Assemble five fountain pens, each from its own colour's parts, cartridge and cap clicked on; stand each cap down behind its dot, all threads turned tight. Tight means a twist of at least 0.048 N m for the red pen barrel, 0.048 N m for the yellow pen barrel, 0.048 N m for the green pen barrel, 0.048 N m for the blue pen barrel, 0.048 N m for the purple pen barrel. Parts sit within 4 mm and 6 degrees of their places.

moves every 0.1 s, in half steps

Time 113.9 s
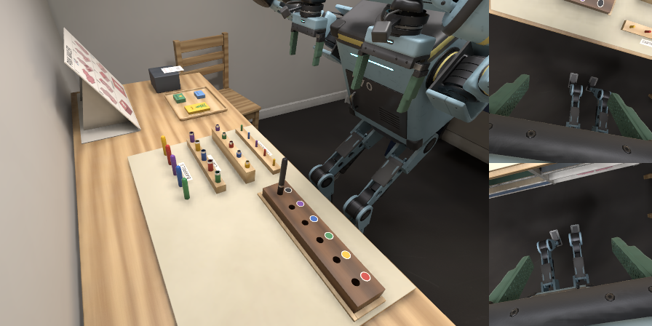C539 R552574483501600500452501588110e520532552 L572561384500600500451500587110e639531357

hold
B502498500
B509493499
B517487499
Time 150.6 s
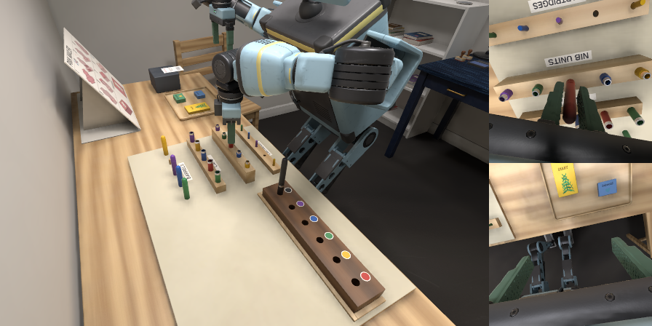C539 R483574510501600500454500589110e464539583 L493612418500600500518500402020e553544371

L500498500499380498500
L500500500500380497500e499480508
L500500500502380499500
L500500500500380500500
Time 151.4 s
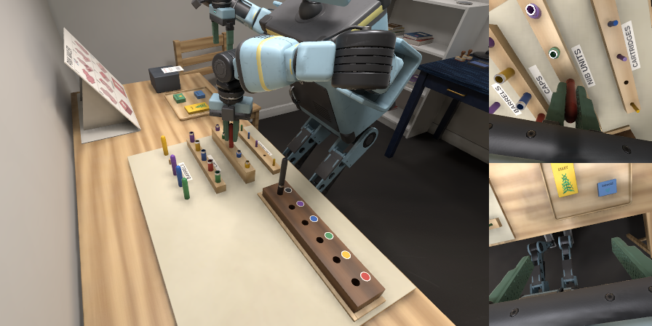C539 R483574510501600500454501589110e464539583 L494612418500600500598500482013e553538373

L500502500500528500500
L500508500500576500500e498510497
L500510500500608500500e498516494
L500512500500620500500e496518495
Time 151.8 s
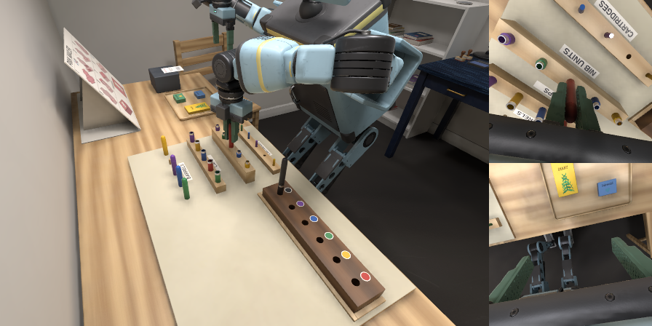C539 R483574511501600500454501589110e464539583 L494612418500600500572500431013e553540373

L500514500500622500500
L500518500501620502500
L500520500501622502500
L500522500500622500500e500520493
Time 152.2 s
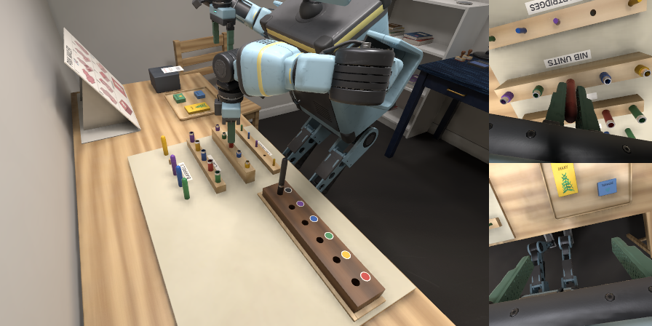C539 R483574511500600500454501589110e464539583 L494612418500600500491500400013e553544371

L500524500500622500500e498522494
L500526500500620500500e496524495
L500528500500620500500e495526496
L500528500500622500500e496526495
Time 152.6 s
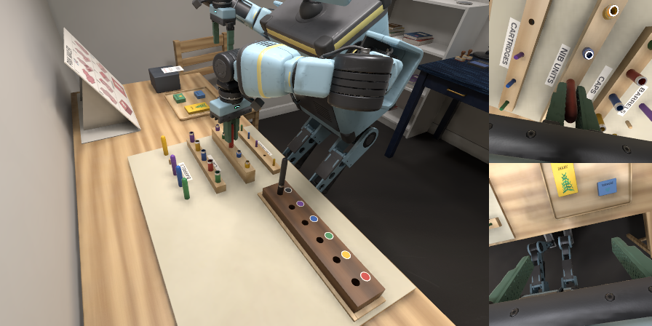C539 R483574511500600500454501589110e464539583 L494612418499600499417499444013e553546371

L500528500502622499500e498526494
L500528500502622499500e498526494
L500528500502620499500e496520498
L500528500500622500500
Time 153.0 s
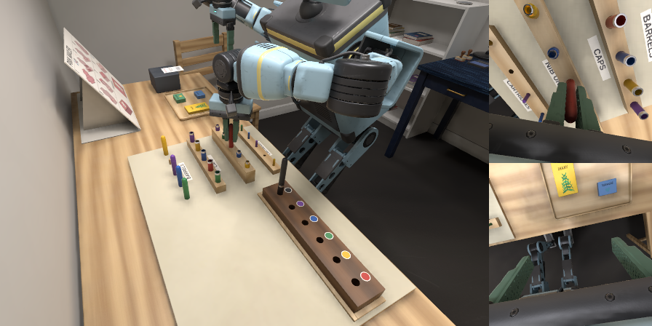C539 R483574511501600500454501589110e464539583 L493612418499600500405499530013e553549370

L501528502500604500500
L501528502502572499500
L498502497500480500500
hold
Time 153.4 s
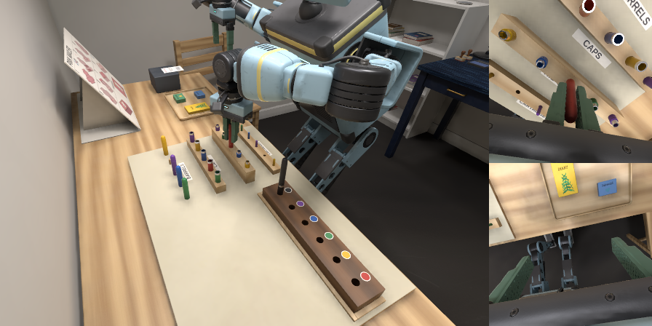C539 R483574511501600500454501589110e464539583 L493612418499600500413499549013e553550369

L497504500500480500500
R500500500
hold
L499502498500500500510
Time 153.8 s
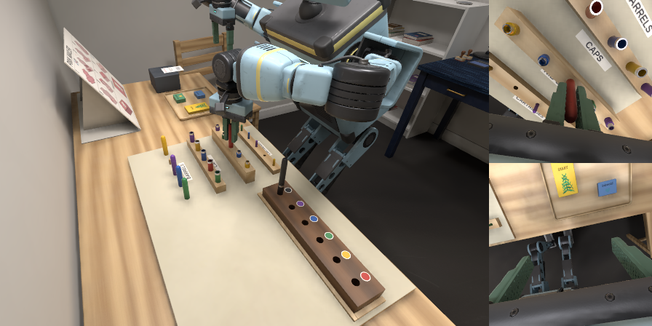C539 R483574510501600500454501589110e464539583 L493612418499600499412500548013e553550370

L499502498500500500509
hold
hold
L501502502501494502500
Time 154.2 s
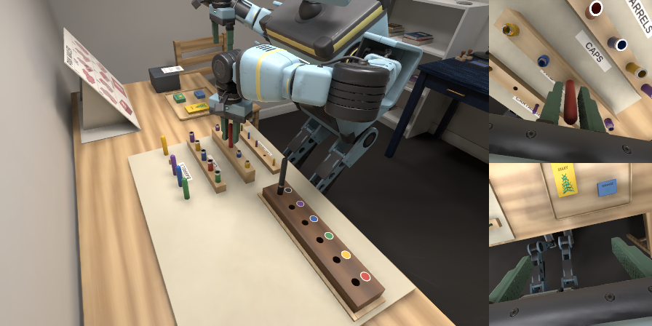C539 R483574510501600500454501589110e464539583 L493612418499600500412500547022e552551370

L501506502501472502500e501492502
L500512500500446500500
L500516500502426499500
L500518500502416499500
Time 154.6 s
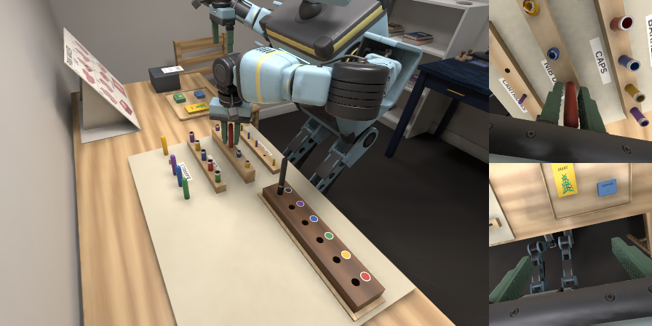C539 R483574511501600500454501589110e464539583 L493615418499600500400499506022e553550370

L500516500502424499500
L501512502502442499478e500498500
L501506502500470500500
hold
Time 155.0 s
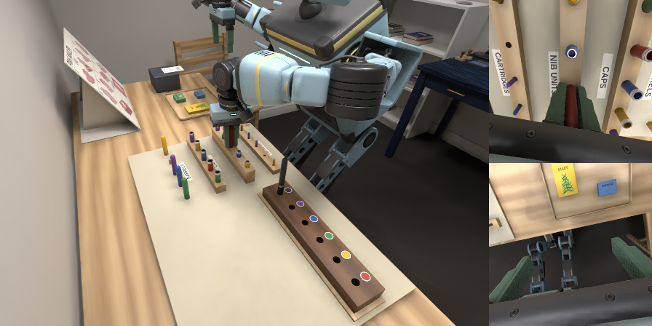C539 R483574510501600500454501589110e464539583 L493617418499600500404499472014e552550370

L500500500500500500500
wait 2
L500484500
L500466500
L499442498
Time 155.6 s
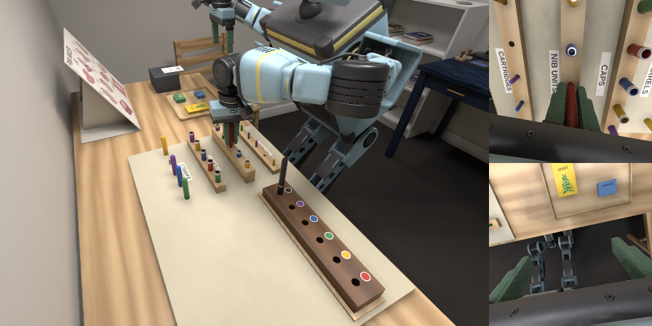C539 R483574510501600500454501589110e464539583 L493614418499600500404499472014e553549370

L499428496500504500500
L489434483500530500500
L481456469500558500500
L473478458500578500500
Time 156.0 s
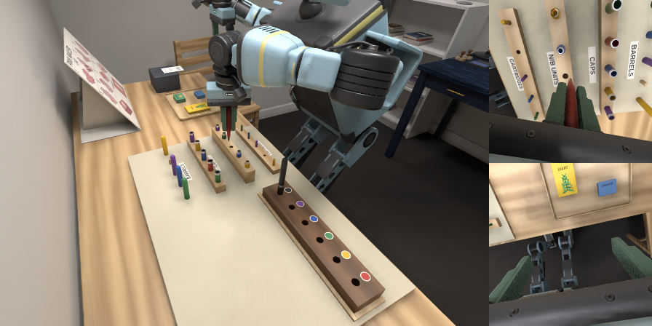C539 R483574511501600500454501589110e464539583 L491601415499600501400500494014e554545370

L468492452498588501500
L468498449498594501500
L468498449498596501500
L469498453498592501500
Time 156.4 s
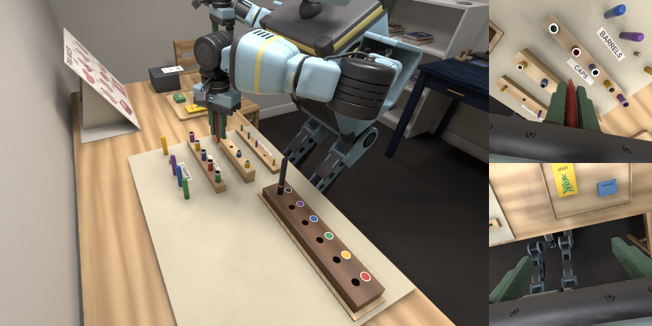C539 R483574510501600500454501589110e464539583 L485599404500600501418499558014e554549369

L475500461498586501500e492504503
L480506470498568501500
L487516480498536501500
L493520488
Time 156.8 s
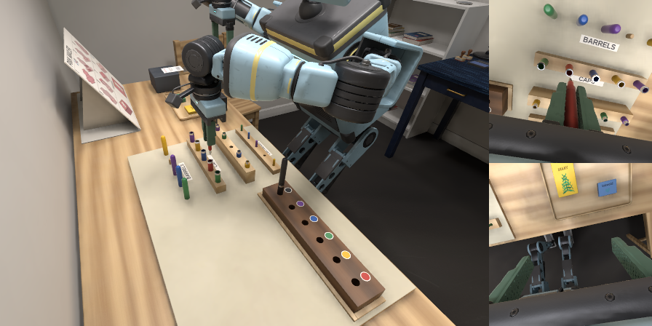C539 R483574511501600500454501589110e464539583 L480601397500600500454500589014e552551370

L496512495
hold
hold
hold
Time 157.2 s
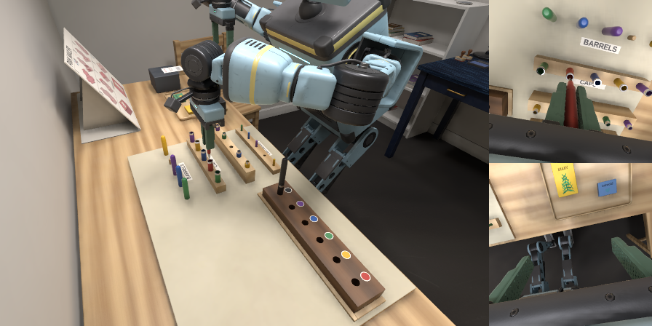C539 R483574510501600500454501589110e464539583 L480602396500600500455500589014e552552370

L503514500
L503528500
L503538500
L501538502
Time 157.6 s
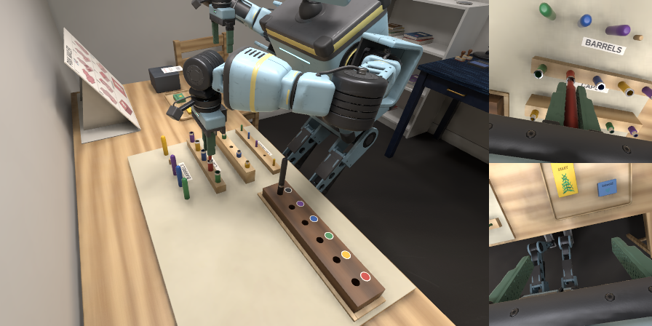C539 R483574510501600500454501589110e464539583 L480608396500600500455500589014e552554369

L500536500
L500530500
L500524500
L500524500
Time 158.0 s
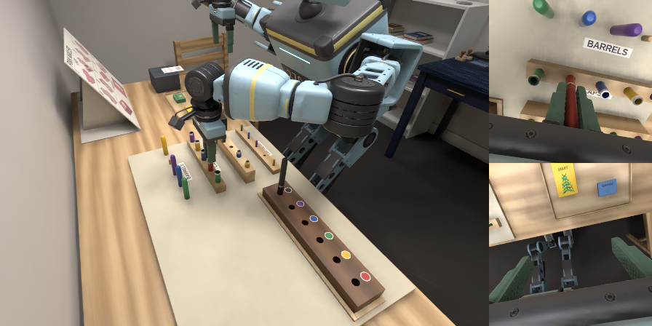C539 R483574511501600500454501589110e464539583 L480614396499600500454500589014e552557369

L500526500
L502534499
L502536499
hold
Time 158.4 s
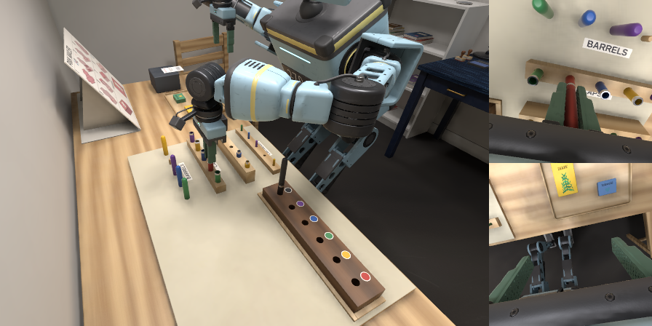C539 R483574511500600500454501589110e464539583 L480614397499600500454500589014e552558368

hold
L502516499
L502496499
L499462498
L500426497e504462505
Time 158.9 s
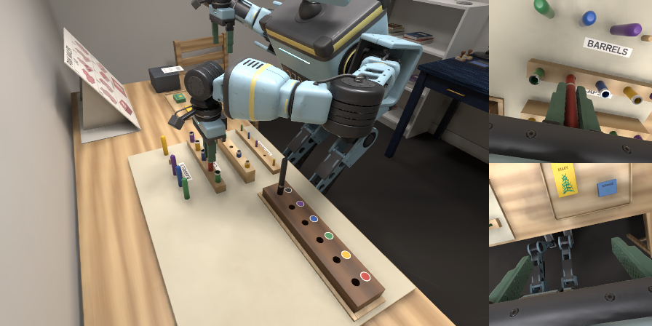C539 R483575510501600500454501589110e464539583 L480613396500600500454500589014e552557369

L510414490e511456501
L522424476e525464493
L538452448500494500500
L553480424500488500500
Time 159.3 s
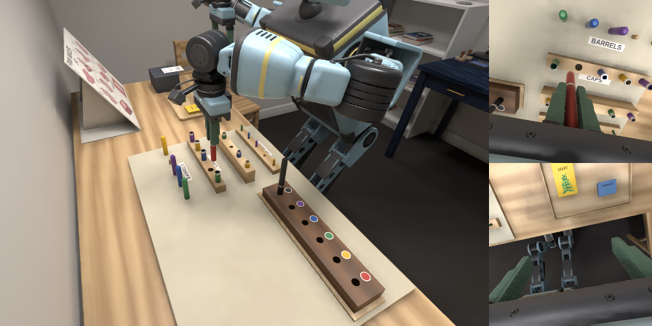C539 R483574511501600500454501589110e464539583 L485596391499600500453500588014e558549367

L563496414500486500500
L566500412499488498500
L564504413499490498500
L564504413500490500500e573508480
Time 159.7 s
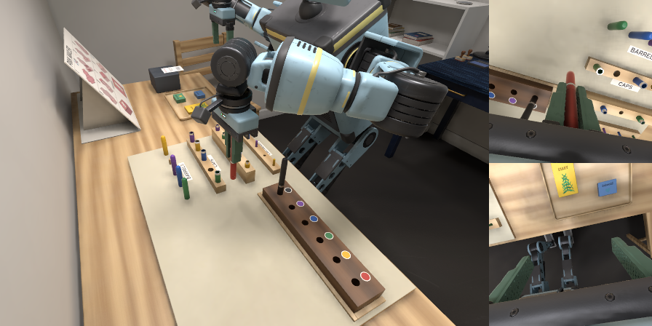C539 R483574510501600500454501589110e464539583 L499595372500600500445500584014e574552360

L564504413500490500500e569504485
L564502413499488498500
L564502413499488498500
L563502411500490500500
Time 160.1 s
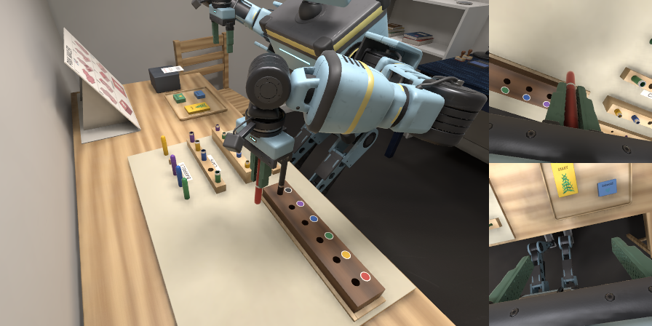C539 R483574510501600500454501589110e464539583 L513596353500600500438500579014e588554357

L564504413500490500500
L566502412499488498500
L563502414497488500500
L561502413497490500500
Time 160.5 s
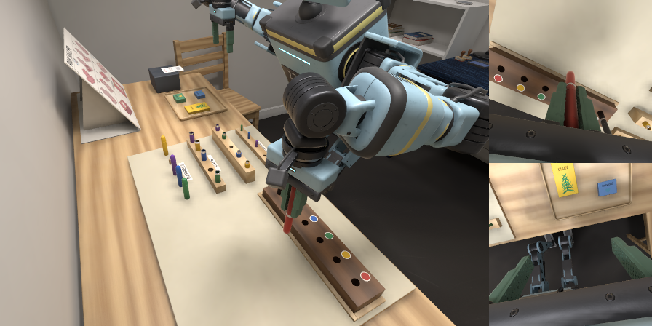C539 R483574510501600500454501589110e464539583 L527597334500600500432500573014e599557357

L563502414500490500500e530500502
L564502416500490500500
L570504426498490501500
L574510446499492498500
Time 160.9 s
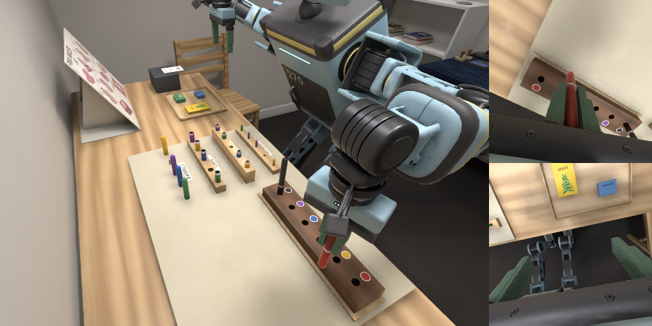C539 R483574510501600500454501589110e464539583 L541597317499600500427499568014e605558357

L575512476499494498500
L570516502
L549522511
L523526507
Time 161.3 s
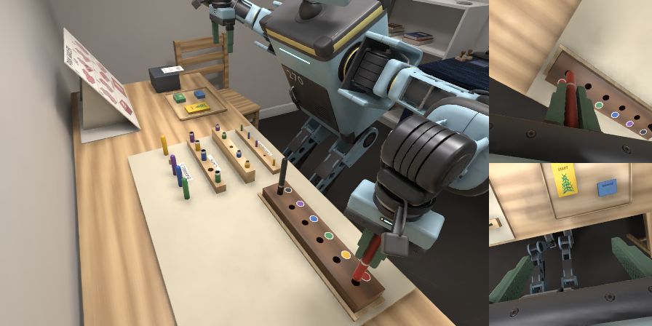C539 R483574511501600500454501589110e464539583 L556601315500600500425500566014e616562359

L504518502
L500508500
hold
hold
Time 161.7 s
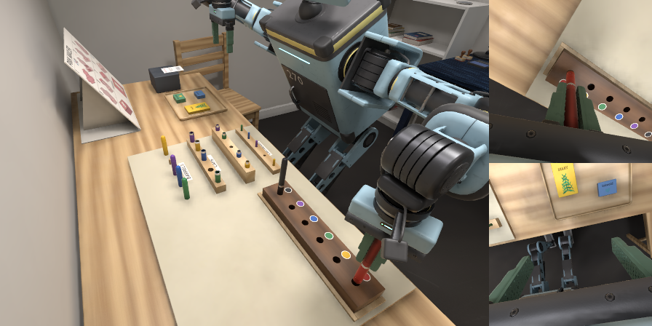C539 R483574510501600500454501589110e464539583 L556603315500600500425500566014e617563359

L502510503
L503522508
L502532506
L501536502
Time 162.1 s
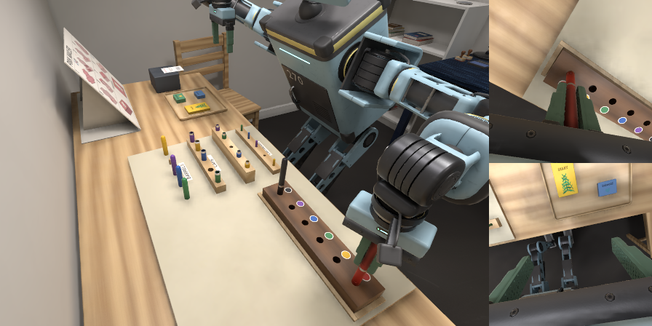C539 R483574510501600500454501589110e464539583 L557608316500600500425500567014e619564360

L500530500
L500522500
L500512500
hold
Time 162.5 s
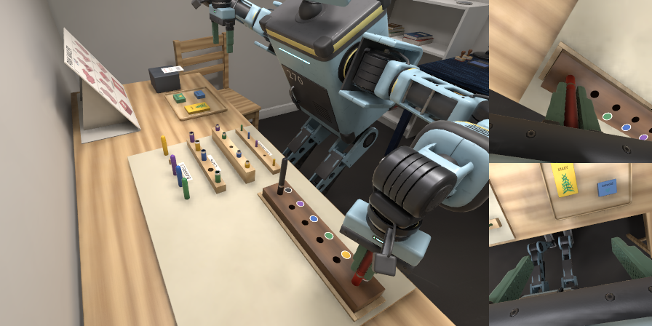C539 R483574510501600500454501589110e464539583 L557612316500600500425500566014e619565360

hold
L500502500500500500510
hold
L500500500
hold
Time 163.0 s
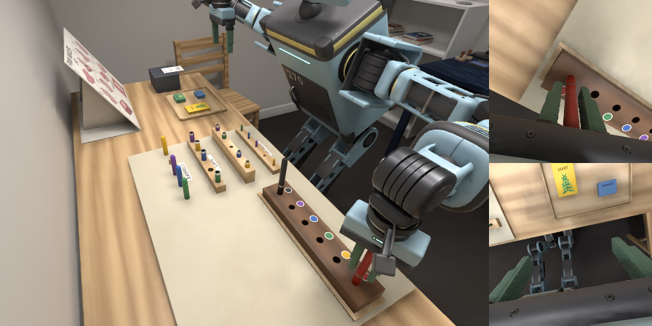C539 R483574510501600500454501589110e464539583 L557613316500600500425500566024e619565360

L505494506
L515488516
L526478531
L535466549
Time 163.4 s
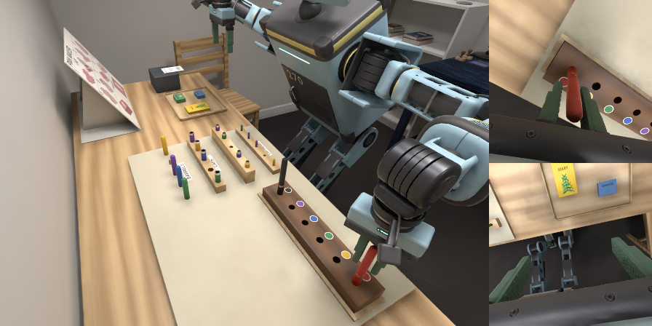C539 R483574510501600500454501589110e464539583 L560610320500600500425500566024e623565361

L524466567500504500500
L498480582500510500500
L472492592502514499500
L457498596502516499500
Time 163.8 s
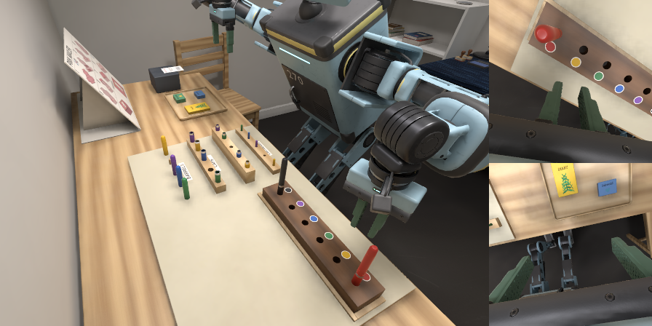C539 R483574511501600500454501589110e464539583 L560605336500600499429501571024e630566364

L451500598503518500500
L450500596503518500500
L450500596502516499500
L451502598500516500500
